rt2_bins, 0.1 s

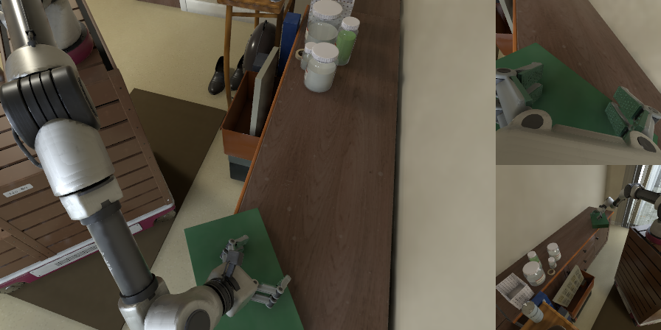R 490 -784 684, 78 22 -58, 28 -96 1, 112. Camera 353 -948 1386, 28 49 -83, 88 -48 1

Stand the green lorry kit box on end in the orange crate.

0 127 127 133 128 128 128 0
